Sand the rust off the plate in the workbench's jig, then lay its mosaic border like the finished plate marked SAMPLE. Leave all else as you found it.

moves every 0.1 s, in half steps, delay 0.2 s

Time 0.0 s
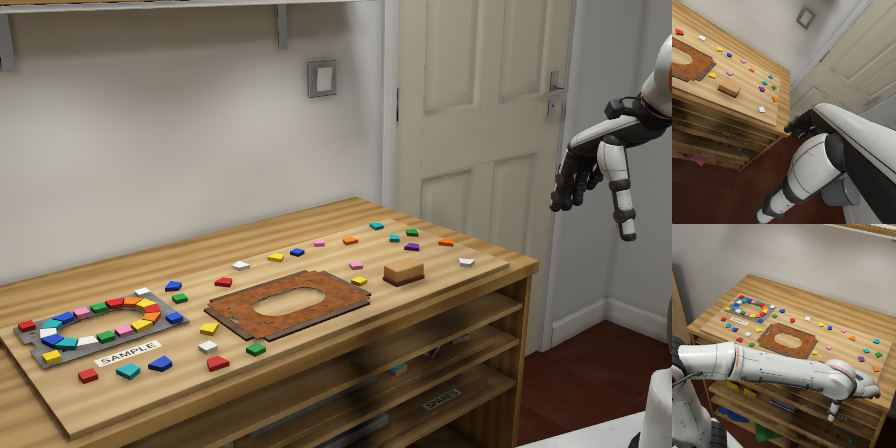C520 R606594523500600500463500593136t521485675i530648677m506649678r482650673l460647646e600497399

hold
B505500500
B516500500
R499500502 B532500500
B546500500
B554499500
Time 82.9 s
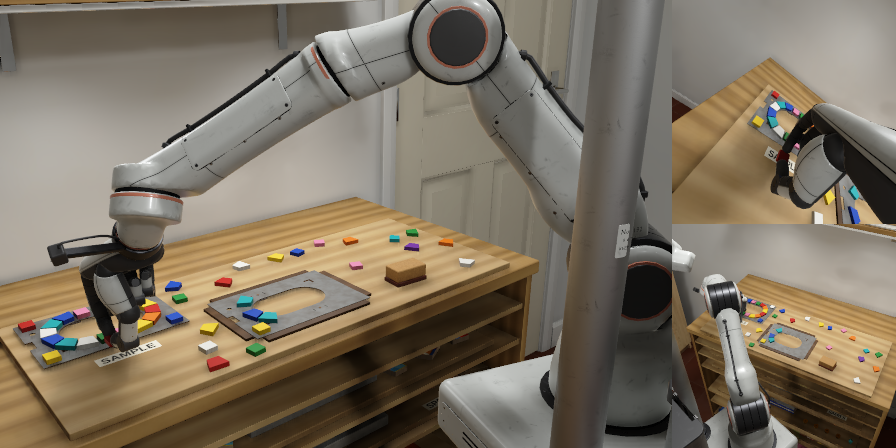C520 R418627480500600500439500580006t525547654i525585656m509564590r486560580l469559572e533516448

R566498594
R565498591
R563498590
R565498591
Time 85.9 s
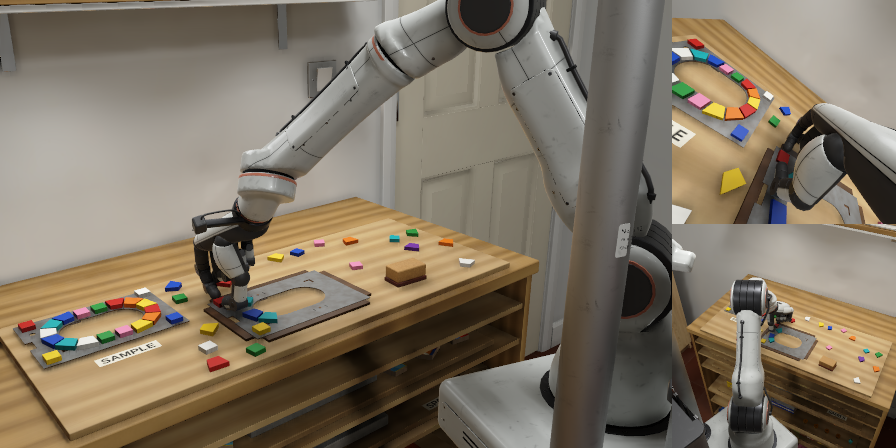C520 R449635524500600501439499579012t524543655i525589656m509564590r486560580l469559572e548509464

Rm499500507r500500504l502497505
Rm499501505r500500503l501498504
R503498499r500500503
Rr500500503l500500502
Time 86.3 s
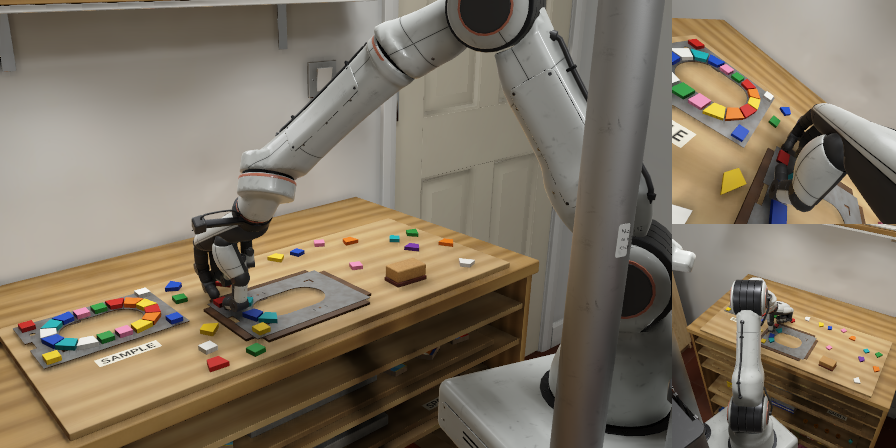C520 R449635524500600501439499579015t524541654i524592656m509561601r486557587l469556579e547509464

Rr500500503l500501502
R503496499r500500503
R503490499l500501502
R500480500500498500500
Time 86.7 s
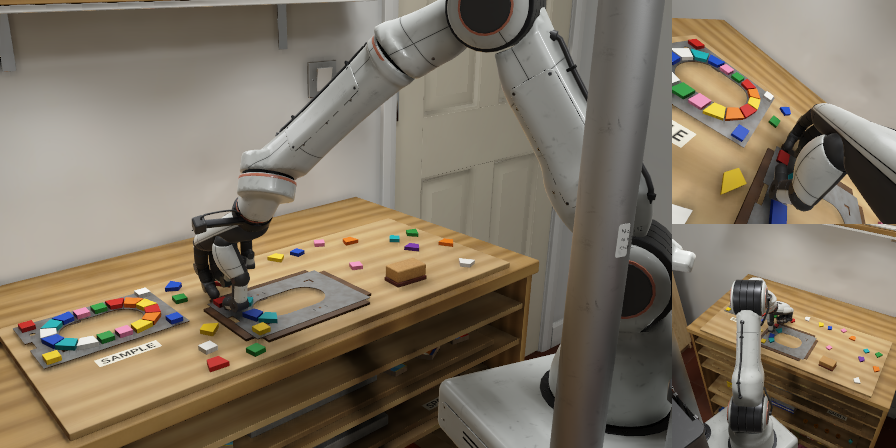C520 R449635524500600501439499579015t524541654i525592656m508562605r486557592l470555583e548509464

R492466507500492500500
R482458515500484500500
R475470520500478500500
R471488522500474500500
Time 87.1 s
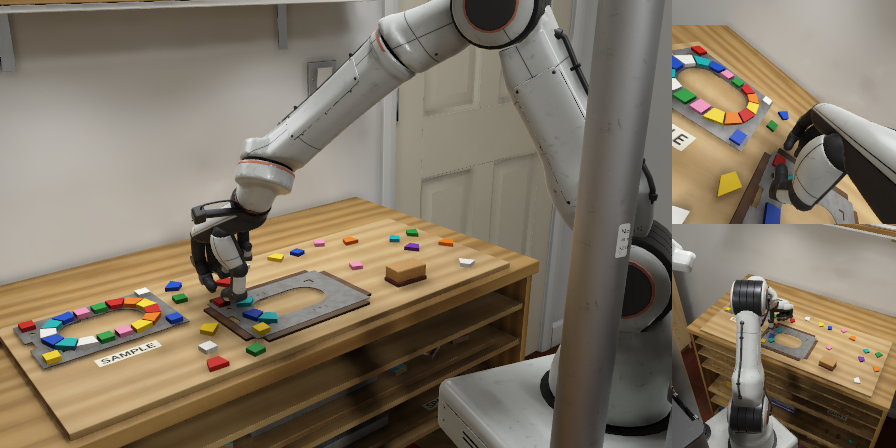C520 R447630525500600501435499576015t524541654i525592656m508562605r486557594l469556584e549508463

R469496526500472500500
R471494527499470502500
R472494525499470502500
R472496525501472503500
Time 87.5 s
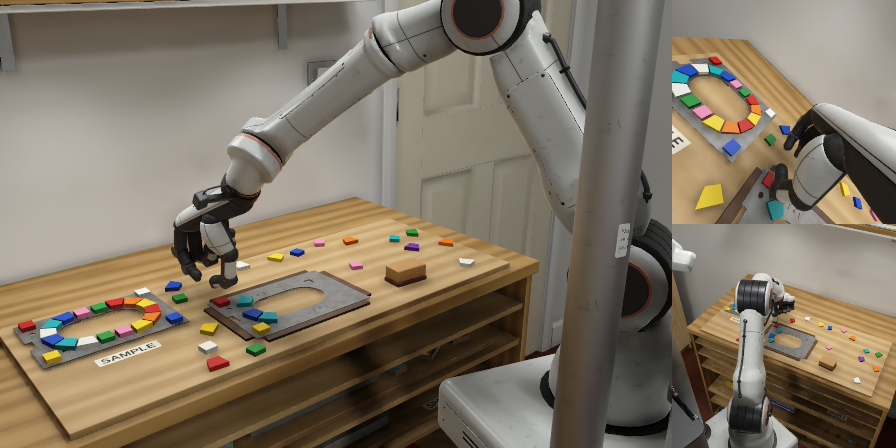C520 R440627530501600501422500562015t524541654i525592656m508562605r486557594l469556584e547510467

R473498523501472503500
R472500525499468502500
R465500528499464502500
R458502533499460502500
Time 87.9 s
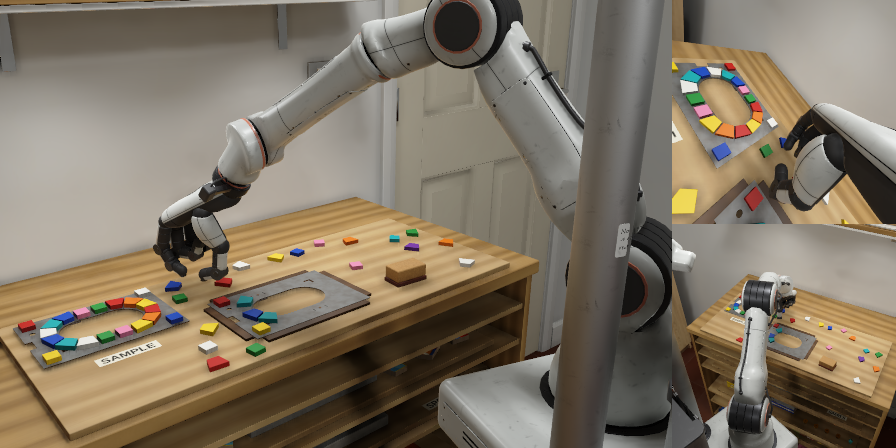C520 R434627536501600501410500543015t524541654i525592656m508562605r486557594l469556584e543515473

R459508531499462502500
R466516527501468503500
R478520517500478504500
R492518509
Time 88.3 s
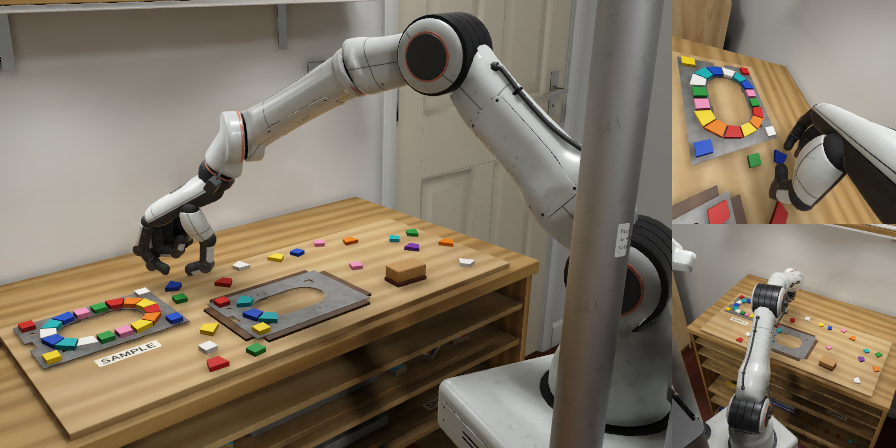C520 R426628542501600501402501520015t524541654i525592656m508562605r486557594l469556584e536525482

R501512503499498502500
hold
hold
hold
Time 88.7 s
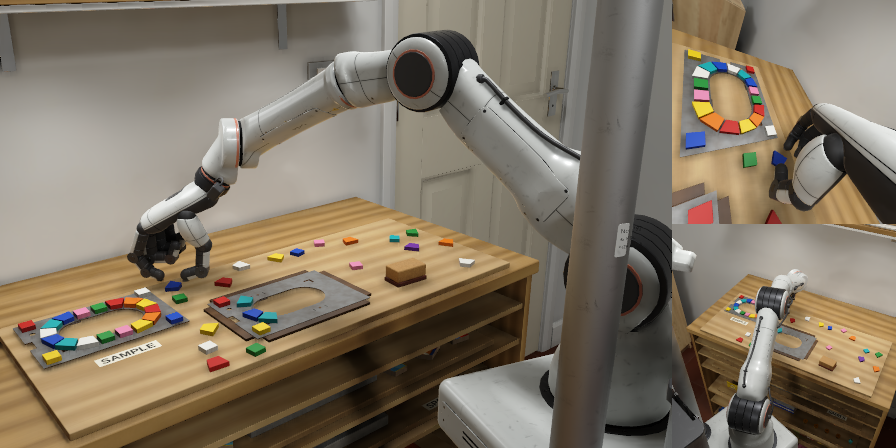C520 R423632544500600501400500509015t524541654i525592656m508562605r486557594l469556585e533530487

hold
R503504499
R501512498500502500500
R502518497
R504516498
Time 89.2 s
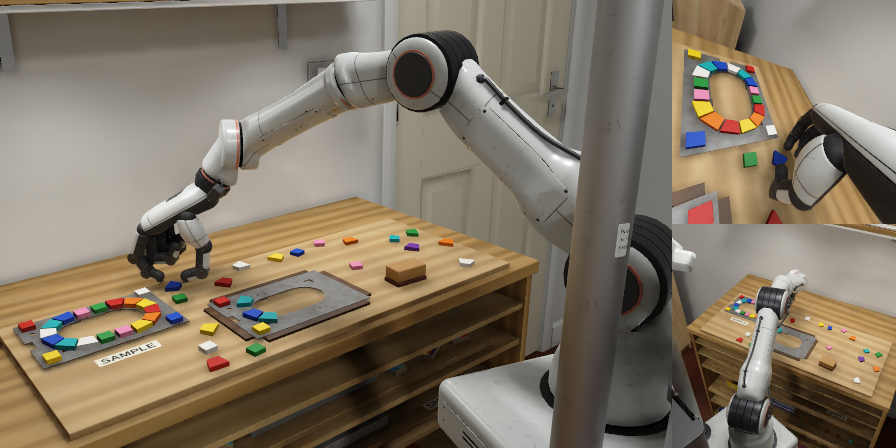C520 R423633544500600501400500510015t524541654i525592656m508562605r486557594l469556585e533531487

R503510499
R503504499
R503502499
hold
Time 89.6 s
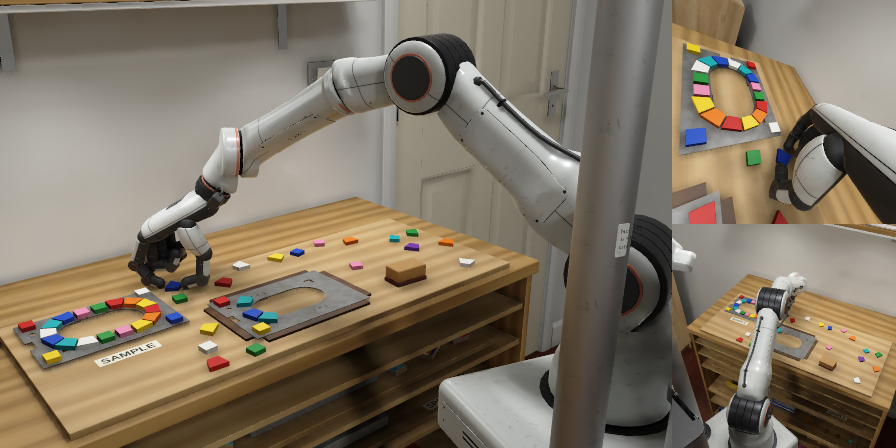C520 R423636544500600501401500510015t524541654i525592656m508562605r486557594l469556585e532532487

hold
Rt500503500i500498501
Rt500508500i500493501
Rt500501500i499500500
Rt500502499i500497499m500500499r500500498l501500498
Rt501504498i501495497m500500495r500500496l501501496
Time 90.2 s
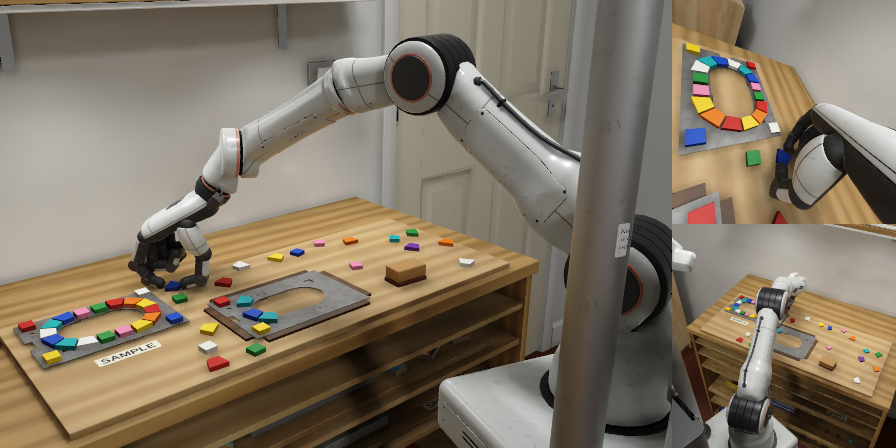C520 R422636544499600501401499510011t524544654i525591656m508562605r486557594l469556585e532532487

Rt501507498i501493498r500500496
Rm500500495r500500496l501501496
Ri501495499m500500496r500500496l501501497
Ri501494499m500500496r500500496l500501497
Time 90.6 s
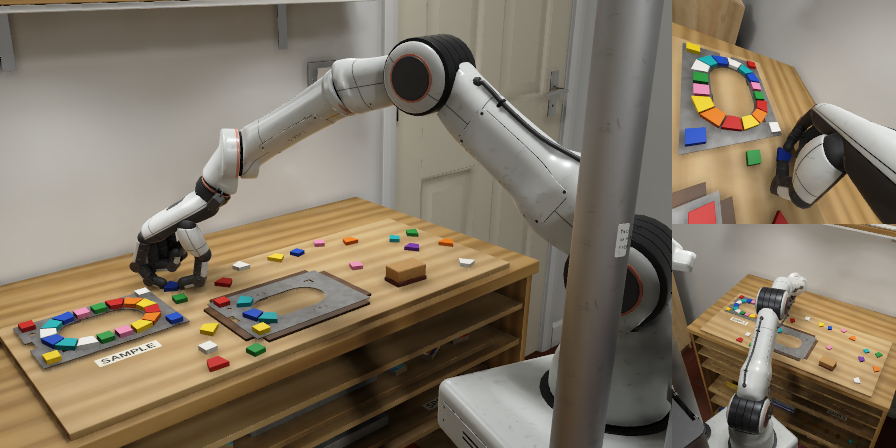C520 R423636544500600501401500510006t525547653i525588655m509562600r486557590l470556581e532532487

Rt500505498m500500496r499501496l500501497
Rt500506498m501500496r499501496l500501497
Ri501493498m501500496r500501496l500501497
Rm500501496r500501497l500501497
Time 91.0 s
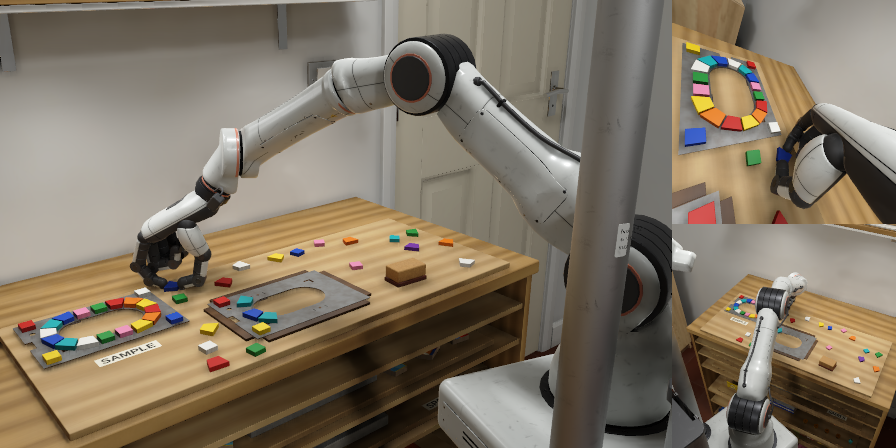C520 R423636544500600501401500511006t525547654i525587656m509562596r486557586l470558577e532532487

hold
R504492498m500502498r499502498l500501498
R505482499
R511464497500504500500
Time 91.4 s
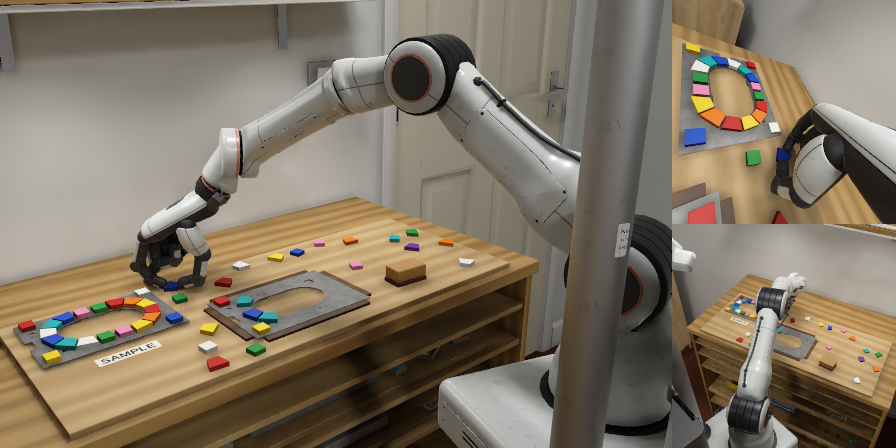C520 R423636544500600501401500511006t525547654i525587656m509563590r486558581l469559573e532532487

R524452491500508500500r500502499
R553456480502520501500
R583474472500532500500
R598488467500538500500
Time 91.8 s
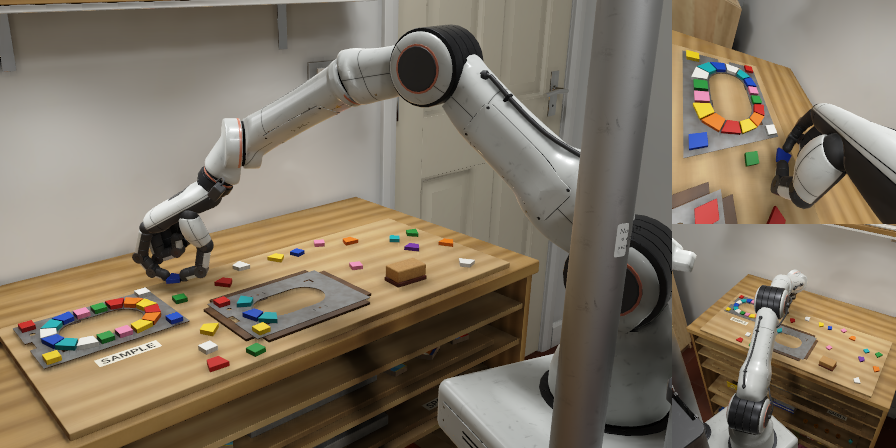C520 R425630544500600501401500513007t524547654i525587656m509564589r486560580l469560572e535527485

R601496466501540498500
R593498468499538497500
R581500473499532497500
R570506476499526497500
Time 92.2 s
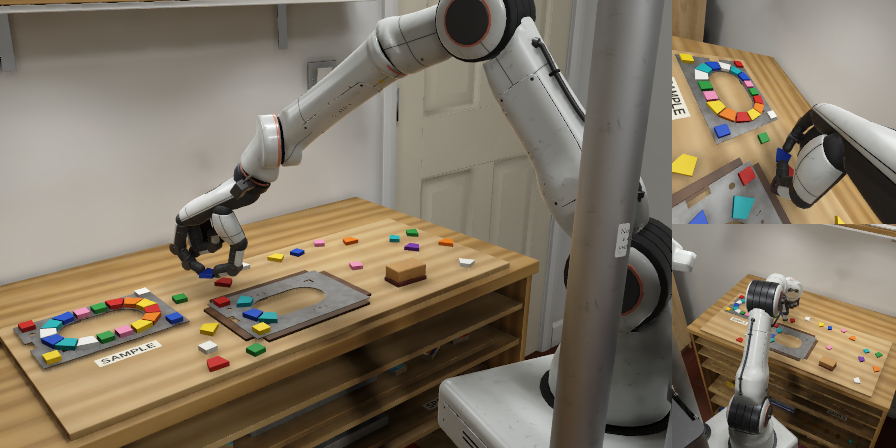C520 R441627538499600501407498536007t524547654i525587656m509564589r486561579l469560572e549512474

R559512479500522496500
R542516487500514496500
R522518494499506497500
R511512497
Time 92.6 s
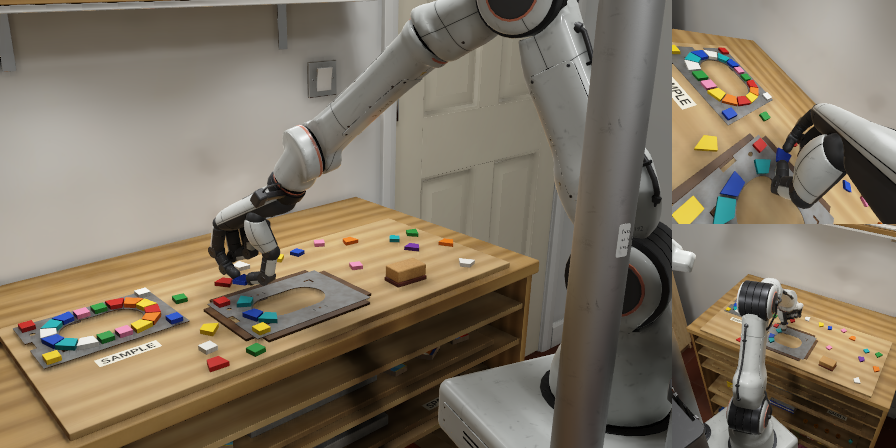C520 R459628532499600501419498558007t524547654i525587656m509564589r486561579l469560572e558505466

R503504499501500498500
hold
hold
hold
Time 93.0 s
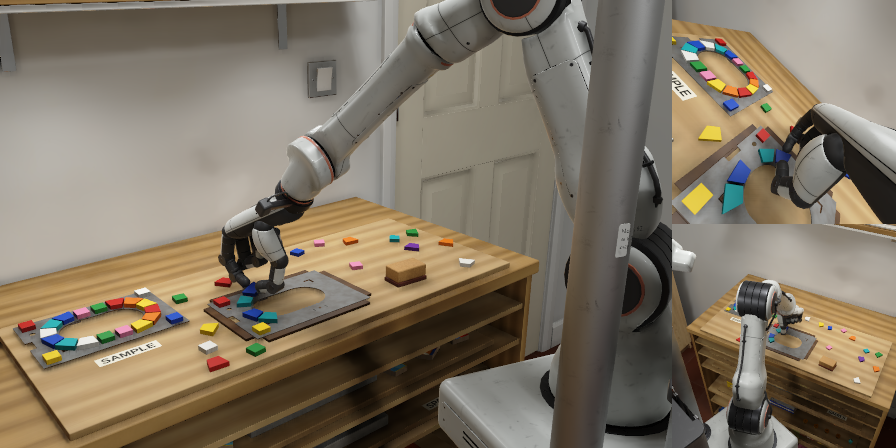C520 R462631531500600501420499561007t524547654i525587656m509564589r486561579l469560572e558505466

R503498499
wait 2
R500500500500502500500
R500504500500504500500
R501510498
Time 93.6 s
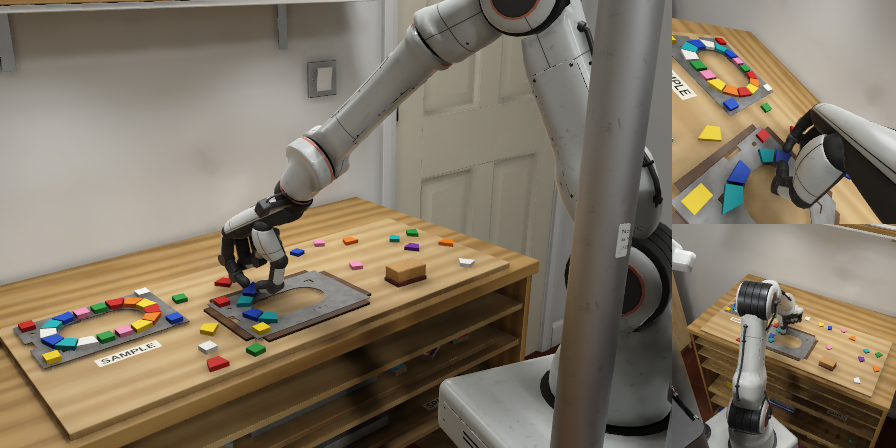C520 R462631531500600501420500561007t524547654i525587656m509564589r486561579l469560572e558505466

R503510499
R504508500
Rt501505498i501495498
R503502499t500502499i500498499
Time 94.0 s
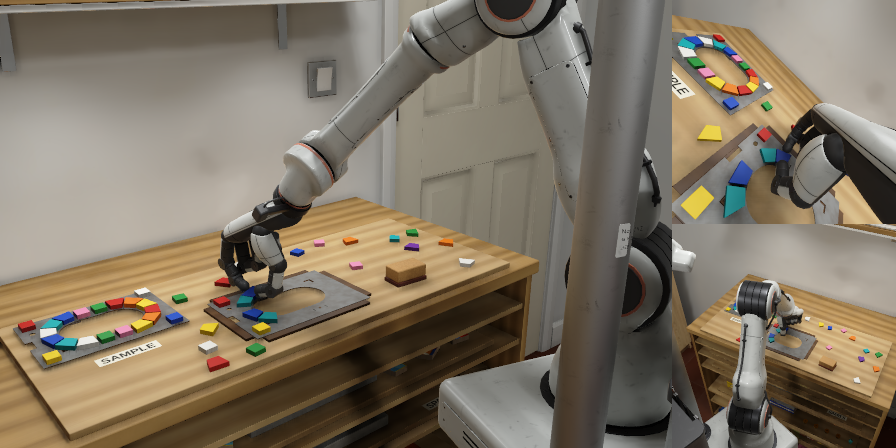C520 R461633531500600501421500562007t524547654i525586656m509564589r486561579l469560572e557505466

Rt500499500i500501500
Rt500498500
Rt500497500i500503500
Rt500497500i500503500m500500501r500500501l500500501
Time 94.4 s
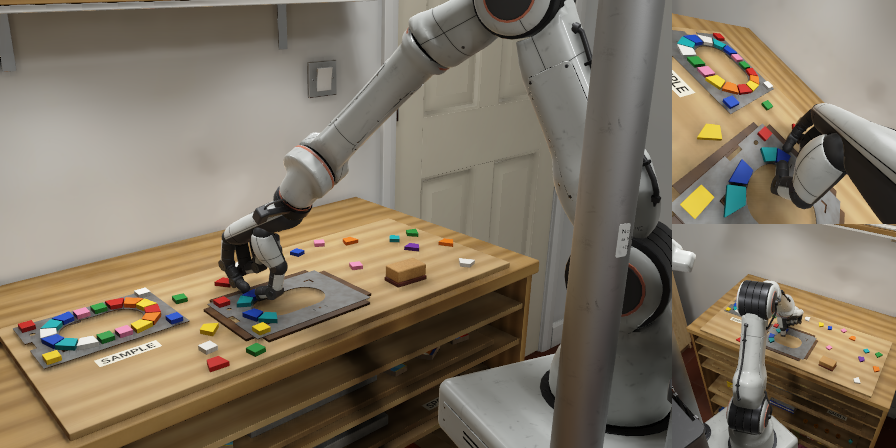C520 R462634531500600501421500562008t524547654i525587656m509564589r486561579l469560572e556506466

Rt500496500i499504500m500499507r500499502l500499502
Ri499503500m500499508r500497508l501497507
Rm499500508r500498505l501497509
Rm499499508r500498509l501499505
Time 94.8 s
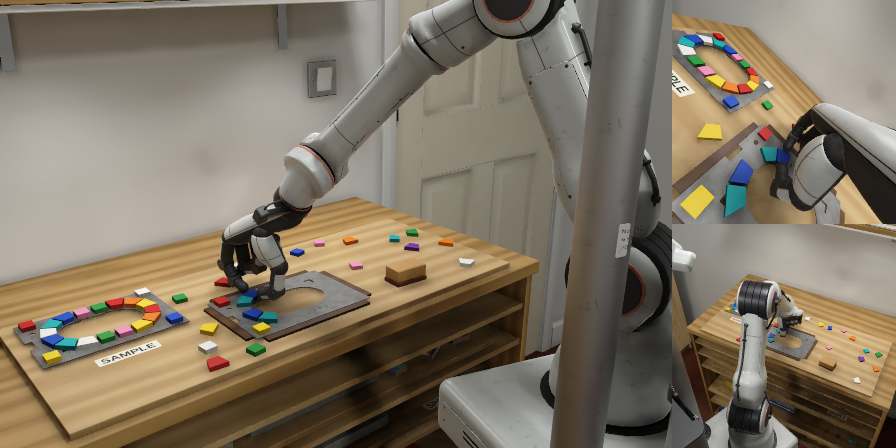C520 R462634531500600501421500562013t524543654i525591656m509563594r486560581l468559574e556506467

Rm500499507r500499507l500500504
Rm500499505r500499506
hold
Rl501499501
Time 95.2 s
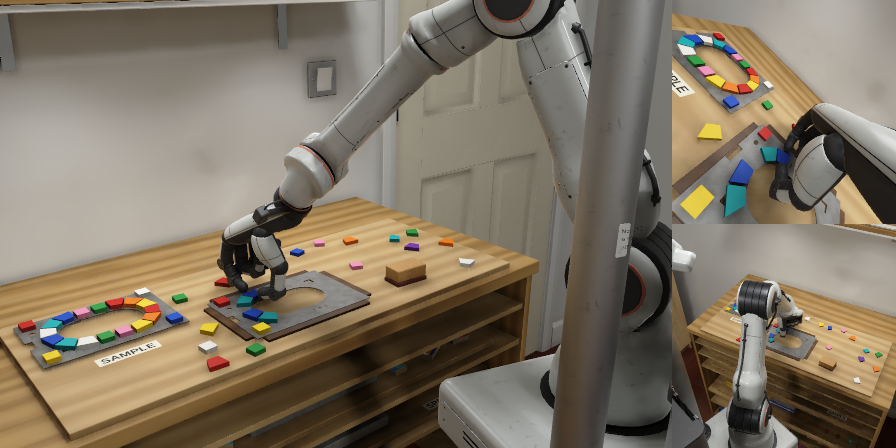C520 R462634531500600501421500562015t524541654i524593656m509562603r486557592l469557582e556506467

Rm500500501l501499501
R503496499l501499501
R503488499l501499501
R498478499500502500500
R485468498500504500500l500500501
R469464498500508500500
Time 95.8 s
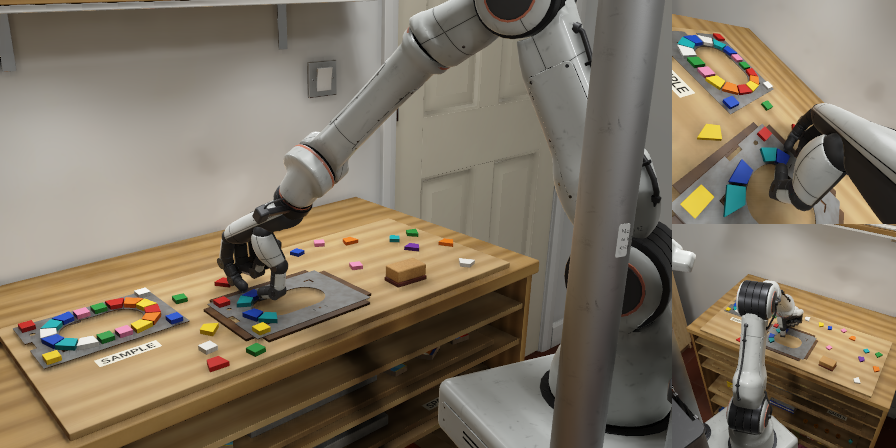C520 R462633531500600501421500562014t524541654i524593656m509561605r486557594l470555584e557505466

R450476499498516499500
R433488500500522500500
R421498500502526501500
R410500499502528501500
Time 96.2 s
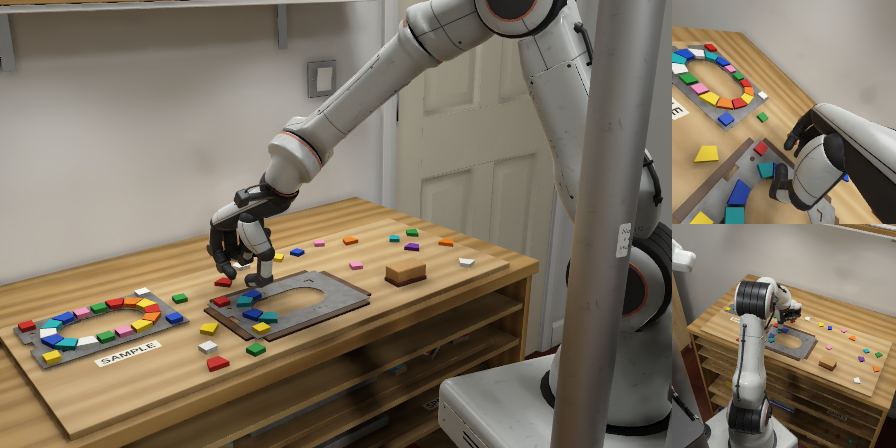C520 R455627531500600500426500567015t524541654i524593656m509561605r486557594l470555585e555506465

R409504498502528501500
R425512498502524501500
R453520498502516501500
R478520499
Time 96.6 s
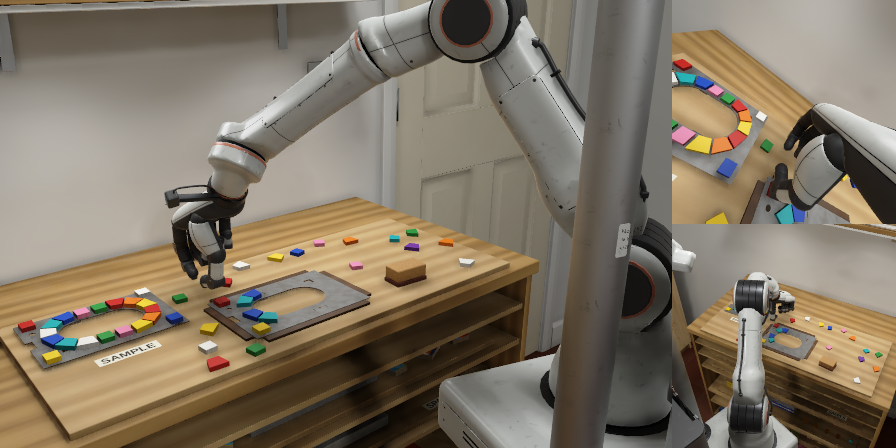C520 R436628531500600500441501581014t524541654i524593656m509561605r486557594l470555585e541514467

R493514500
R500504500
hold
hold
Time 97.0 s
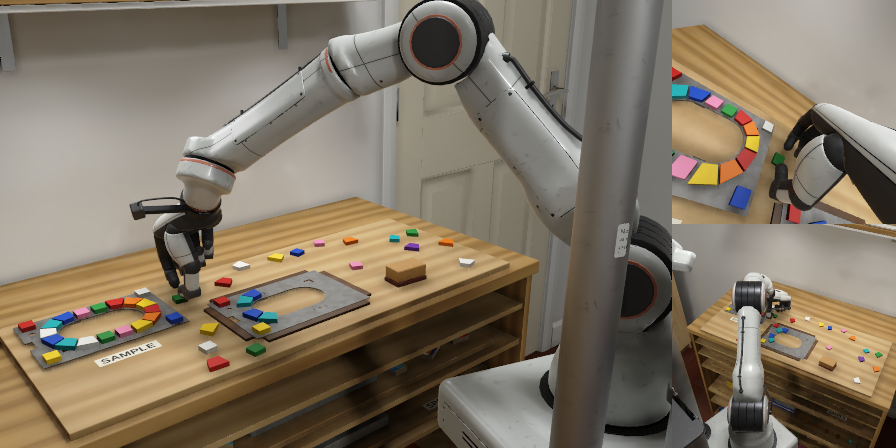C520 R429632531501600500447500585014t524541654i524593656m509561605r486557594l470555585e534519468

hold
hold
R503506499500502500500
R503514499
R502516497
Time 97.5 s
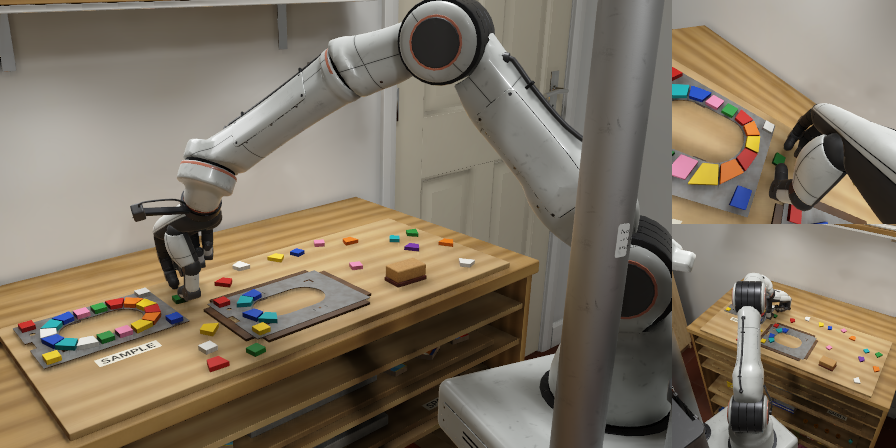C520 R429632531500600500447500585014t524541654i524593656m509561605r486557594l470555585e534519468

R502514497
R503508499
R502504501
R503504499
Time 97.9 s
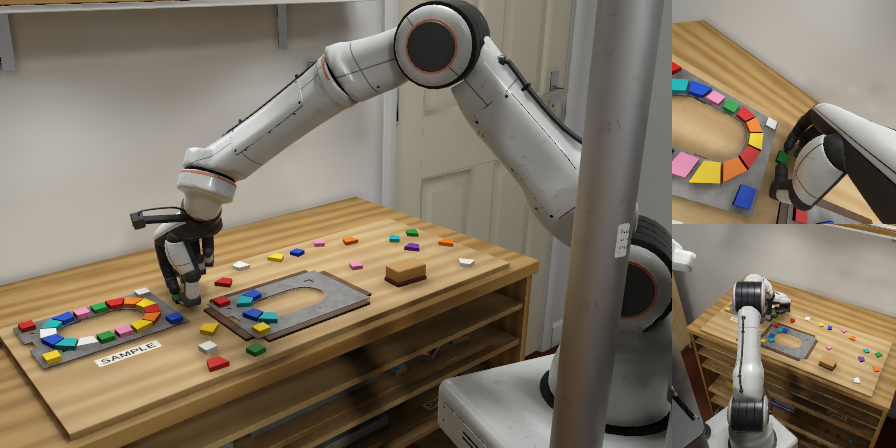C520 R429636531500600500448500585014t524541654i524593656m509561605r486557594l470555585e533520468

Ri500501501
hold
Rt500502500i500499501
Rt500505500i500493501
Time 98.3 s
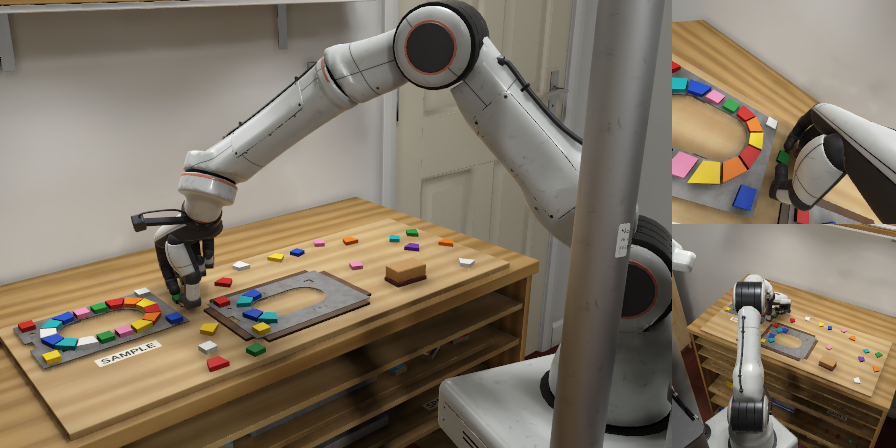C520 R429636531500600500448500585014t524541654i525592655m509562605r486557594l470555585e533520468

Ri501491501
Ri500496501
Rt500502500i500495500
Rt500499500i500499500
Rt501501499i501496499m500500497r500500497l501501497
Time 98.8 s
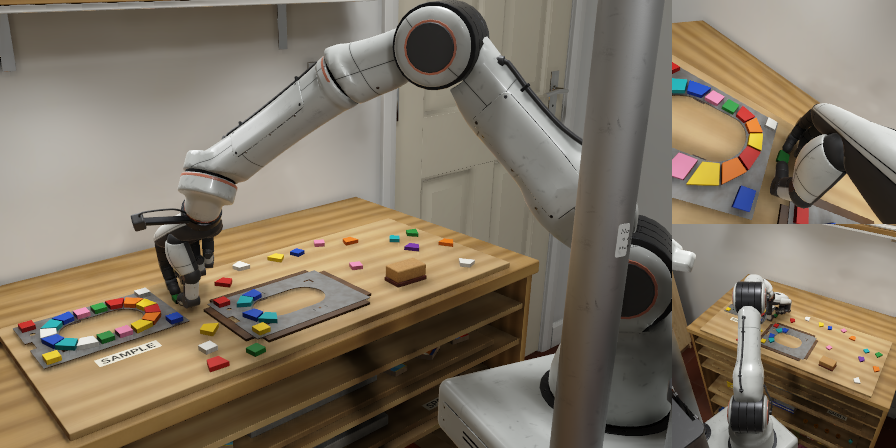C520 R429636531500600501448499585007t524545654i525586656m509562605r486557594l470555585e533520468

Rt501504497i501493497m500499495r500500496l501501496
Rr500500496
Rt500506498i501493498m500500495r500500496l501501496
Rm500500495r500500496
Rm500500496r500501496l501501497
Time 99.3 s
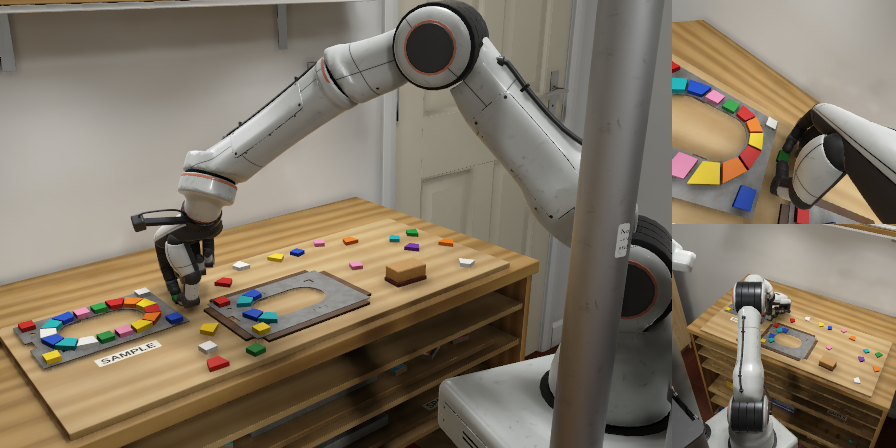C520 R429636531500600500448500585005t525546653i525584655m509561601r486557590l470556581e533520468

Rt500507498i501493498m500500496r500501496l500501497
R504500498m500500496r500501496l500501497
R504492498m500500496r499501496l500501497
R505482499m500501497r499501497l500501497
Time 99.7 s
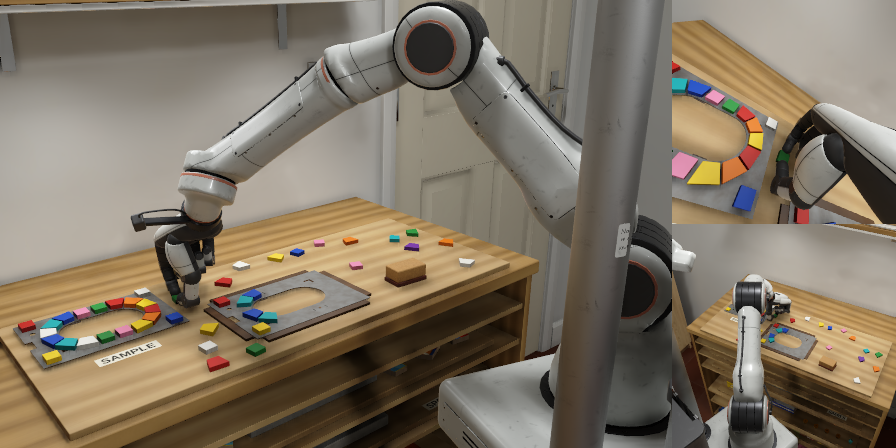C520 R429636531500600500448500585005t525546654i525584656m509561595r486558585l470558577e533520468

R513462501
R529450505500498500500m500502498r500502498
R562460513500494500500
R593480519500492500500
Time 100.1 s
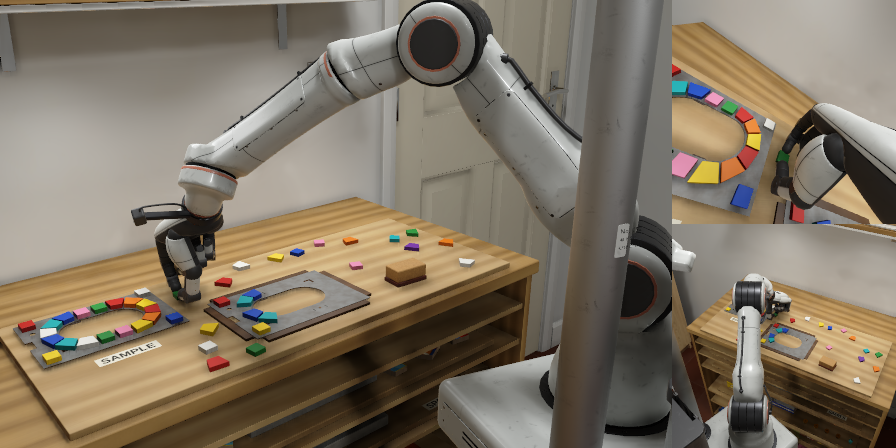C520 R430633531500600500448500585005t524546654i525584657m509562591r486559581l469559573e535518468

R609492524500492500500
R610496525500492500500
R609498524498492499500
R607502523498494499500
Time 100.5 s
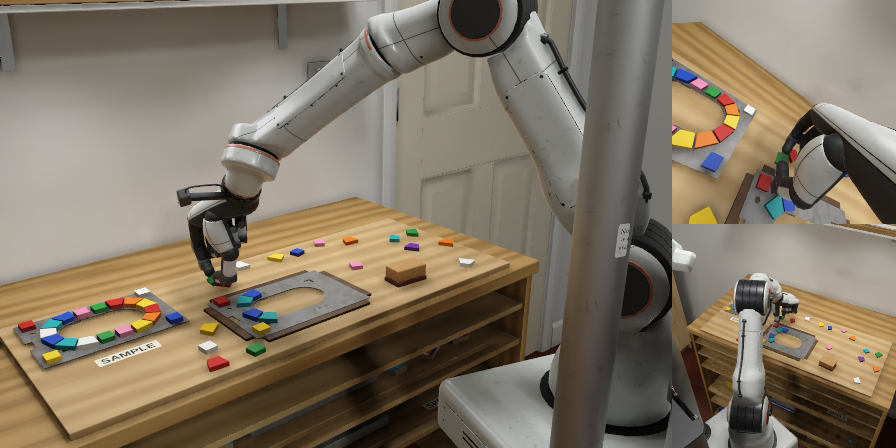C520 R447627535500600501443499582006t524546654i525584656m509563589r486560580l469559573e548510466

R584508519498496499500
R558516511499496497500
R534518506
R513514501
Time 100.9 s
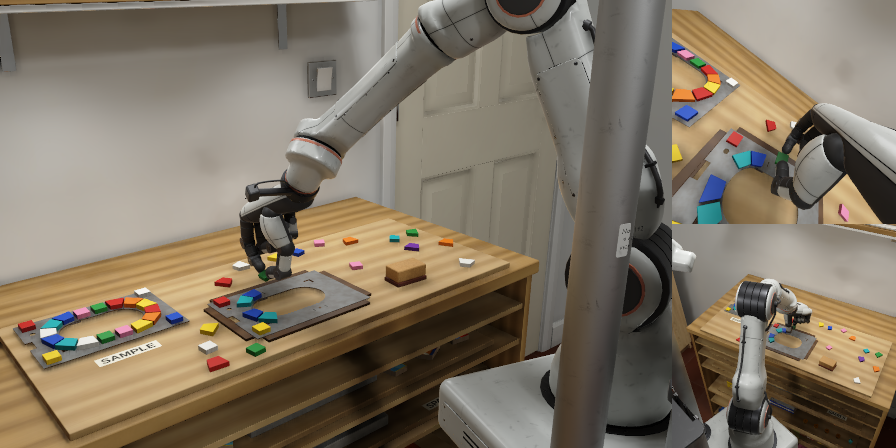C520 R468628540499600501439499580006t524546654i525584656m509563589r486560580l469559573e560504465

R504506500
hold
hold
hold
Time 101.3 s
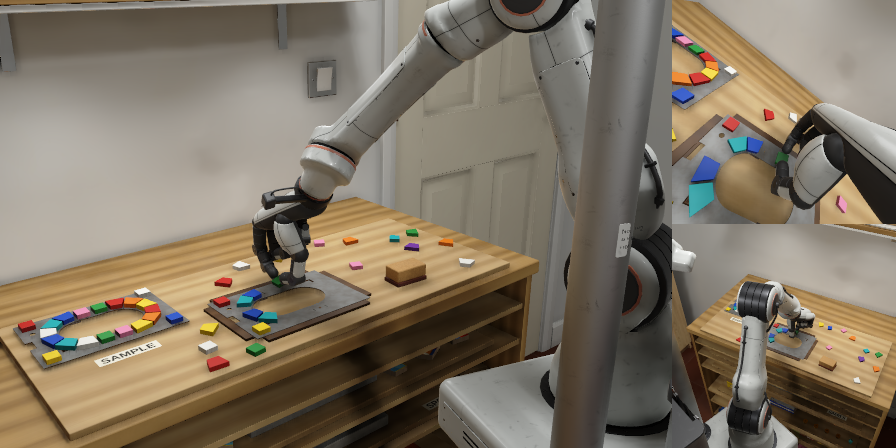C520 R473631540500600500438500579006t524546654i525584656m509563589r486560580l469559573e561504466

hold
R500502500500504500500
R499506502502506501500
R500510500502504501500
R503510499
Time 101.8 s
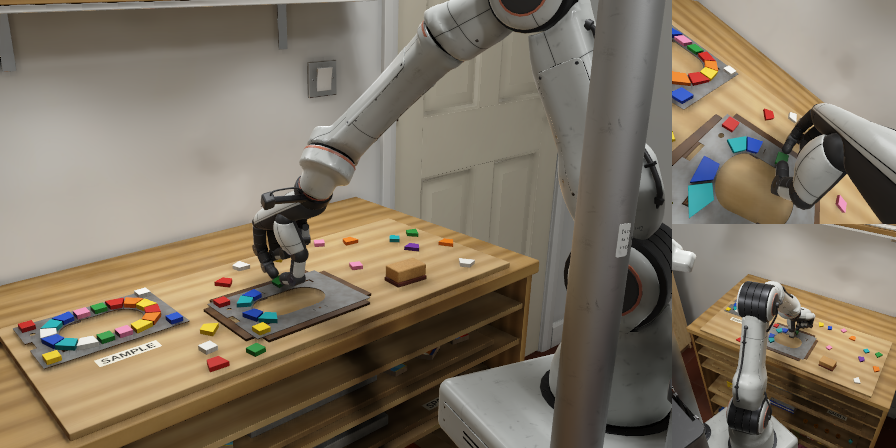C520 R473631541501600500439500580006t524546654i525584656m509563589r486560580l469559573e560504466

R503506499
R503502499t501505498i501495497
Rt500502499i500498499
Rt500499500i500501500
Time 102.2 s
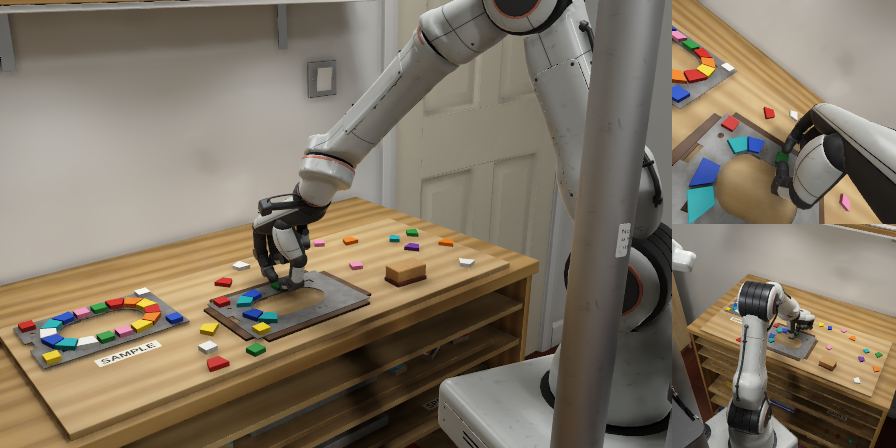C520 R472634541500600501441499581006t524546654i525584656m509563589r486560580l469559573e559505467

Rt500498500
Rt500497500i500503500
Rt500496500i499505500m500499502r500499502l500499502
Rt500496500i499507500m500499508r500496504l500498505
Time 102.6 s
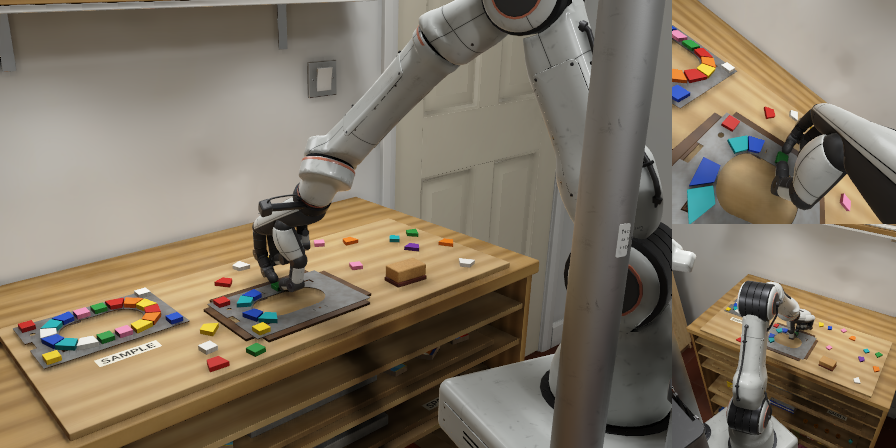C520 R472634541500600501441499581006t524546654i525584656m509563589r486560580l469559573e559505467

Rm500499508r500498508l500498504
Rm500500509r500499506l501498507
Rm500500508r500500504l501499506
Rm500500506r500500503l501499506
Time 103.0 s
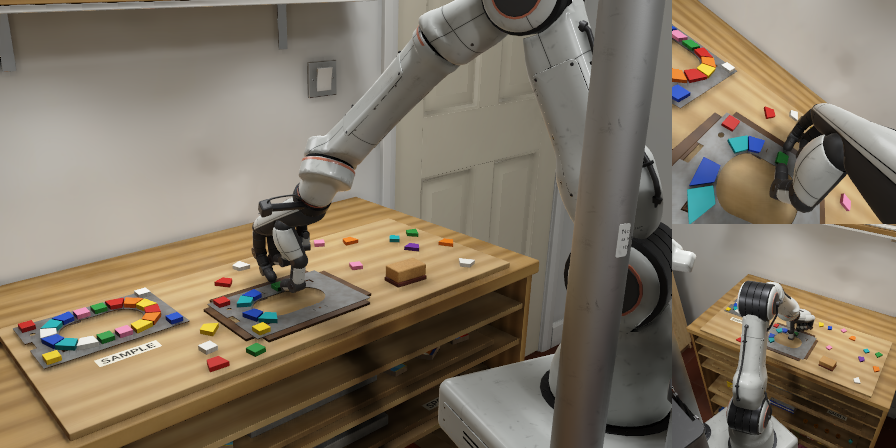C520 R472634541500600501441499581014t524541654i524591656m509562596r486557585l469557577e559505467

Rr500500503l500500503
Rm500500502r500500503
Rr500500503l501500501
hold
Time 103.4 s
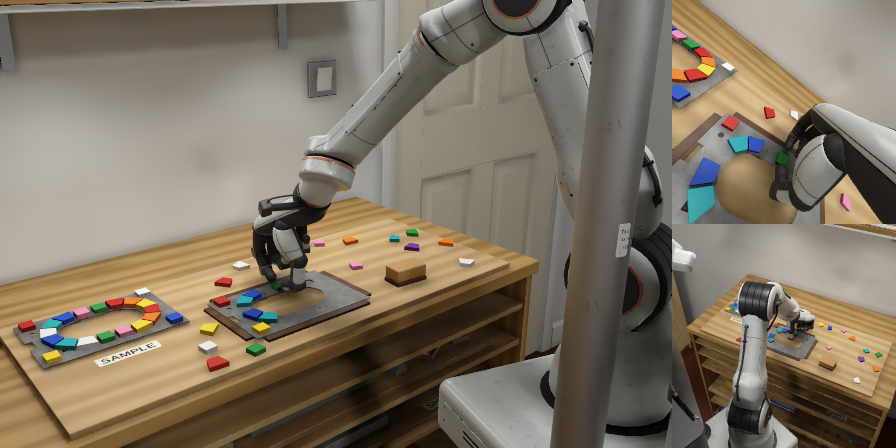C520 R472634541500600501441499581015t524540654i524592656m509562604r486557590l470556583e559505467

hold
R503490499
R502480501
R506468510500504500500
R512464528500508500500
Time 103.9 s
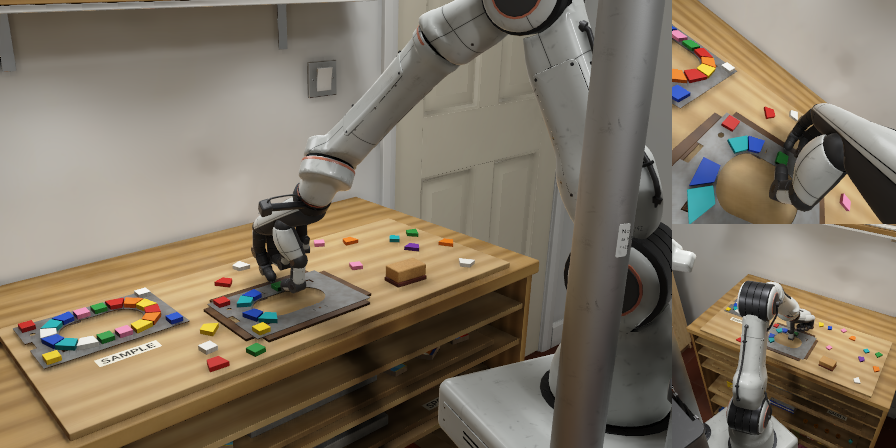C520 R472633541500600501441499581015t524540654i524592656m509562605r486557593l470556585e559505466

R519474555499512502500
R528488579499518502500
R530496592500522500500
R531498594501524498500
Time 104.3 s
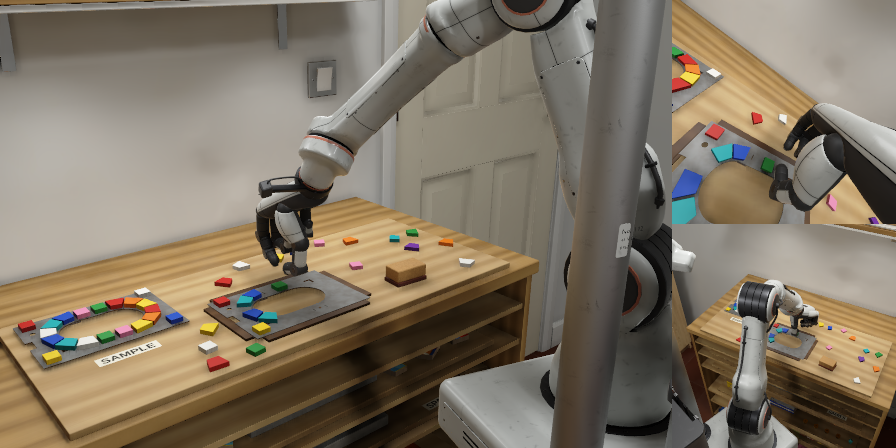C520 R473627545500600501444499583015t524540654i524592656m509562605r486557593l470556585e561504466

R529498593501526498500
R530498592502526501500
R531496594502526501500
R530496592503526499500
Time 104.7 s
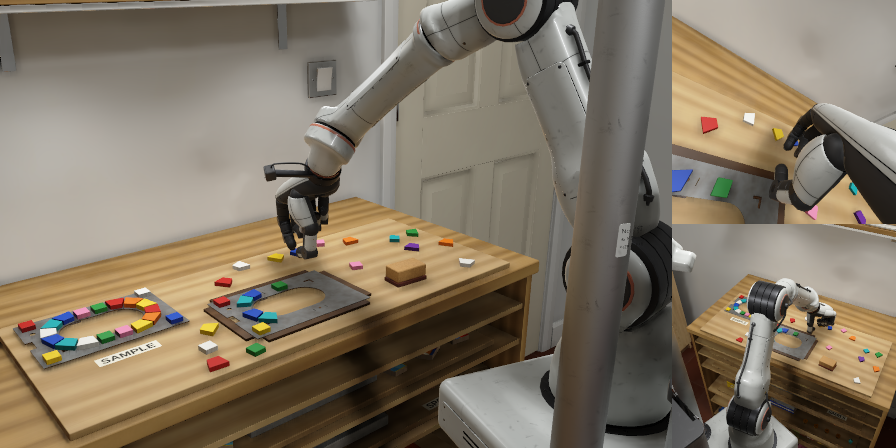C520 R480627567500600499460501592015t524540654i524592657m509562605r486557593l470556585e558508475

R532500593503524499500
R530504587503522499500
R524512567503518499500
R516518544504512500500
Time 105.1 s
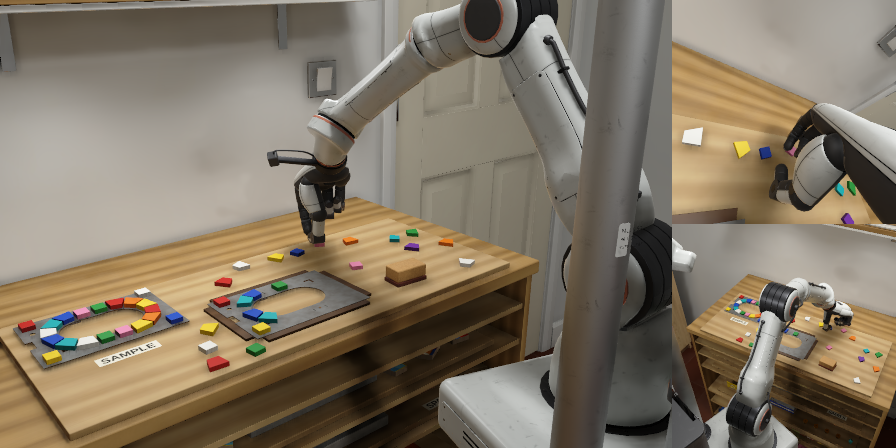C520 R486627585500600499477501597015t524540654i524592657m509562605r486557593l470556585e555514485

R509520524
R504514509
hold
hold
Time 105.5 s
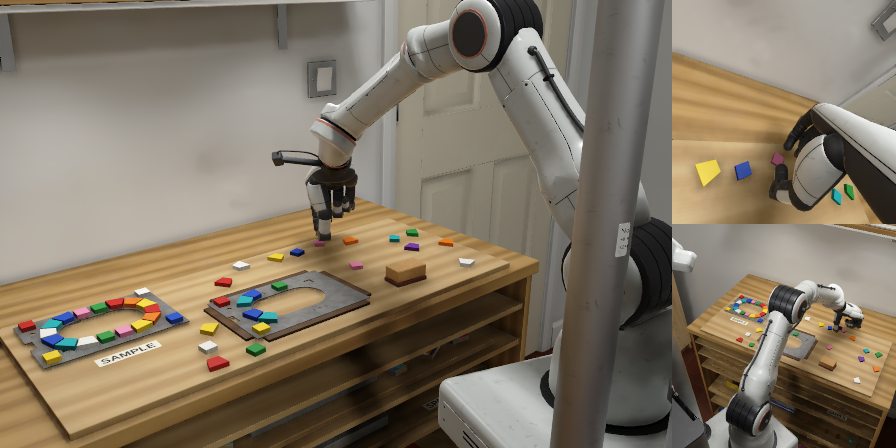C520 R490631598500600500488500599015t524540654i524592657m509562605r486557593l470556585e553519491

hold
R503500499
hold
hold
